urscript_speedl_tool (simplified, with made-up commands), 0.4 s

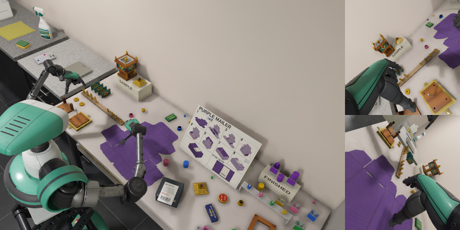R -160 1314 1149, 16 93 32, -65 -14 75, 96, tips 15 -12 123, 21 106 124, 4 106 125, -13 107 122, -28 104 102. L -519 1163 1353, 0 100 0, -79 0 -62, 72, tips 15 12 123, 15 -105 124, 6 -43 74, -10 -40 67, -21 -38 60. Base. Camera 2267, 4 71 71, 100 -5 0

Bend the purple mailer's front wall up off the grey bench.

right: speedl(in_tool([0.052, -0.134, 0.011, 0.29, 0.54, 0.03]), a=5)
right: rq_move(0)
right: set_thumb([0.000, 0.000, 0.000])
right: set_index([0.000, 0.000, 0.000])
right: set_middle([0.000, 0.000, 0.000])
right: set_ring([0.000, 0.000, 0.000])
right: set_little([0.000, 0.000, 0.000])
left: speedl(in_tool([0.000, 0.000, 0.000, 0.00, 0.00, 0.00]), a=5)
left: rq_move(65)
left: set_thumb([0.000, 0.000, 0.000])
left: set_index([0.000, 0.000, 0.000])
left: set_middle([0.000, 0.000, 0.000])
left: set_ring([0.000, 0.000, 0.000])
left: set_little([0.000, 0.000, 0.000])
set_base([0.000, 0.000, 0.000])
